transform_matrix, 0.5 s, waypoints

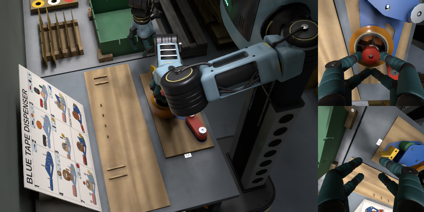R 334 -241 131, 0 0 -100, -50 87 0, 32, tips 19 -24 131, 19 24 131, -19 23 131, -19 -23 131. L 306 -24 99, 1 8 -100, -100 7 0, 28, tips 19 22 131, 19 -22 131, -19 -7 126, -19 7 126. Base. Camera 525 728 1063, -15 -59 -79, -97 26 -1
right matrix: -0.866 -0.500 0.001 0.334 -0.500 0.866 -0.004 -0.241 0.001 -0.004 -1.000 0.131; gripper: 0.032; thumb: 0.019 -0.024 0.131; index: 0.019 0.024 0.131; middle: -0.019 0.023 0.131; ring: -0.019 -0.023 0.131
left matrix: -0.069 -0.998 0.010 0.306 -0.994 0.070 0.080 -0.024 -0.080 -0.004 -0.997 0.099; gripper: 0.028; thumb: 0.019 0.022 0.131; index: 0.019 -0.022 0.131; middle: -0.019 -0.007 0.126; ring: -0.019 0.007 0.126
base: 0.000 0.000 0.000

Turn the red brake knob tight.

right gripper: 0.031; index: 0.019 0.023 0.131; middle: -0.019 0.023 0.130
left matrix: -0.957 -0.279 0.085 0.322 -0.278 0.960 0.020 -0.038 -0.087 -0.004 -0.996 0.099; gripper: 0.013; thumb: 0.019 0.007 0.126; index: 0.020 0.001 0.122; middle: -0.019 -0.002 0.124; ring: -0.019 0.001 0.123
